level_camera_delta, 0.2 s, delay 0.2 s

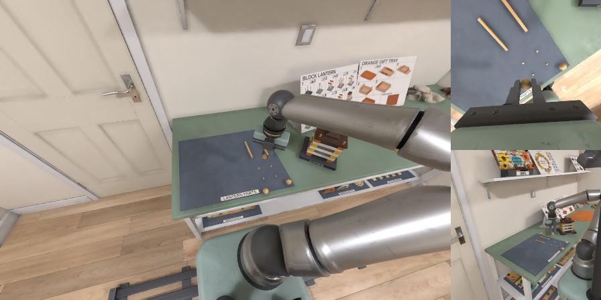R 154 455 369, 0 100 0, 92 0 -39, 22. Base. Camera 588, 0 75 66, 100 0 0

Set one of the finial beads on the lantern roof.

R609472541500502499478 B500500500
